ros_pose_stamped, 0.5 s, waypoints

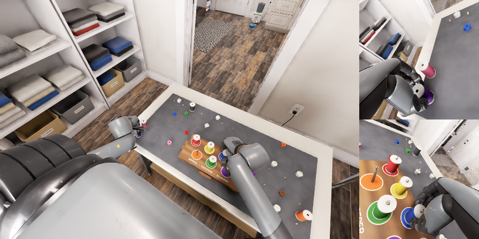R 477 33 78, -1 0 -100, 79 61 -1, 25, tips 17 26 123, 25 67 125, 6 68 124, -14 42 57. L 351 468 53, 0 0 -100, -73 -68 0, 25, tips 17 -27 123, 25 -68 124, 6 -68 124, -13 -40 64. Camera 112 41 724, 51 34 -79, 55 -83 0
right_pose: {position: {x: 0.4767, y: 0.0328, z: 0.0776}, orientation: {x: -0.442, y: -0.897, z: 0.003, w: 0.002}}
right_gripper: {position: 0.0250}
right_thumb: {thumb_x: 0.0167, thumb_y: 0.0262, thumb_z: 0.1232}
right_index: {index_x: 0.0254, index_y: 0.0673, index_z: 0.1246}
right_middle: {middle_x: 0.0056, middle_y: 0.0682, middle_z: 0.1242}
right_ring: {ring_x: -0.0135, ring_y: 0.0424, ring_z: 0.0565}
left_pose: {position: {x: 0.3511, y: 0.4684, z: 0.0534}, orientation: {x: -0.916, y: 0.400, z: -0.002, w: 0.000}}
left_gripper: {position: 0.0251}
left_thumb: {thumb_x: 0.0165, thumb_y: -0.0266, thumb_z: 0.1234}
left_index: {index_x: 0.0255, index_y: -0.0683, index_z: 0.1244}
left_middle: {middle_x: 0.0056, middle_y: -0.0679, middle_z: 0.1244}
left_ring: {ring_x: -0.0132, ring_y: -0.0404, ring_z: 0.0645}

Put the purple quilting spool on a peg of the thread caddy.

right_pose: {position: {x: 0.4768, y: 0.0327, z: 0.0771}, orientation: {x: -0.454, y: -0.891, z: 0.003, w: 0.002}}
right_gripper: {position: 0.0268}
right_thumb: {thumb_x: 0.0166, thumb_y: 0.0248, thumb_z: 0.1234}
right_index: {index_x: 0.0254, index_y: 0.0688, index_z: 0.1245}
right_middle: {middle_x: 0.0056, middle_y: 0.0697, middle_z: 0.1242}
right_ring: {ring_x: -0.0133, ring_y: 0.0417, ring_z: 0.0569}
left_pose: {position: {x: 0.3576, y: 0.4556, z: 0.0800}, orientation: {x: -0.907, y: 0.421, z: -0.003, w: 0.000}}
left_gripper: {position: 0.0101}
left_thumb: {thumb_x: 0.0175, thumb_y: -0.0369, thumb_z: 0.1212}
left_index: {index_x: 0.0254, index_y: -0.0628, index_z: 0.1236}
left_middle: {middle_x: 0.0056, middle_y: -0.0624, middle_z: 0.1229}
left_ring: {ring_x: -0.0132, ring_y: -0.0404, ring_z: 0.0602}
